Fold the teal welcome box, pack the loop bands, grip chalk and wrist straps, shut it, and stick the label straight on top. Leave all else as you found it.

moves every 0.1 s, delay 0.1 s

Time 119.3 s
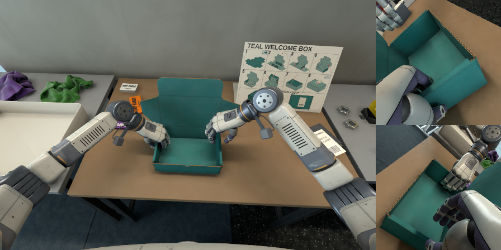C553 R527639339498600501400498504032t515524624i521570625m504570625r488571621l473573609e597616279 L467662345500600499400500508003t515458622i520440625m504440624r488440621l472441609e398611284 E500552

R486494492501515503500
R483494491502518504500
R481495489502520505500
R479496488502522505500
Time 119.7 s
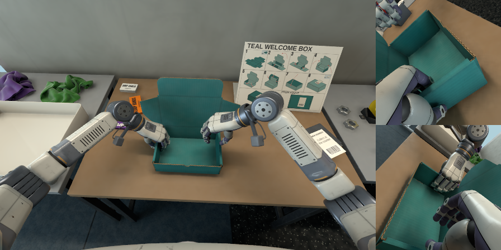C553 R521636336495600503403494524032t515524624i521570625m504570625r488571621l473573609e597619274 L467662345500600499400500508003t515458622i520440625m504440624r488440621l472441609e398611284 E500552

R478497487503523505500
R476498486503525505500e478523474
R474498485503527506500
R473499485503528507500
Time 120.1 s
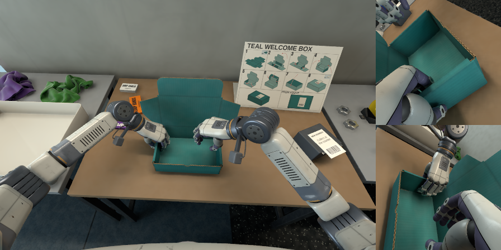C553 R513635332490599509414487549032t515524624i521570625m504570625r488571621l473573609e592626265 L467662345500600499400500508003t515459622i520440625m504440624r488440621l472441609e398611284 E500552

R479499488502522505500
R490499494501511502500
L500501501
hold
